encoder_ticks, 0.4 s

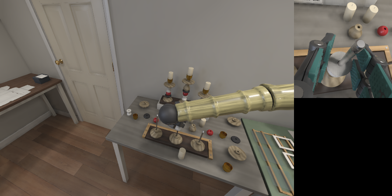R joints 108 28 68 128 -120 -96 -53, 655 -54 185, 61 -30 -73, -45 -90 0, 36. Torso joints 610. Base. Camera 135 20 695, 79 19 -58, 23 -97 0
3280,2369,2824,3507,679,960,1446,36,610,0,0,2048

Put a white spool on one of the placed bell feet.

3228,2355,2781,3498,611,975,1482,27,609,0,0,2048
